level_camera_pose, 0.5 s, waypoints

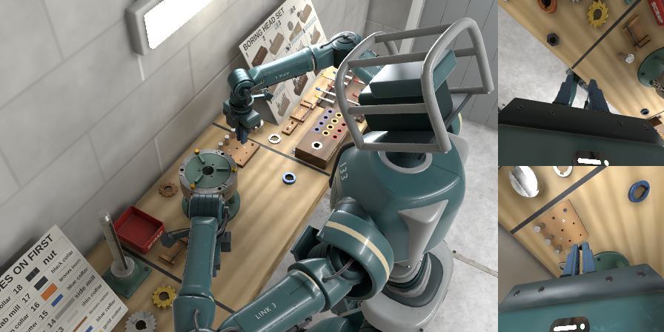R -26 1109 1065, 0 100 0, 66 0 -75, 7. L -87 1020 589, 0 100 0, 0 0 100, 30. Base. Camera 1219, 0 76 65, 100 0 0
R494777516500600500566500425007 L478755397500600500500500600030 B500500500

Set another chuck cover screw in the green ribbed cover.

R486756499502600497599499513000
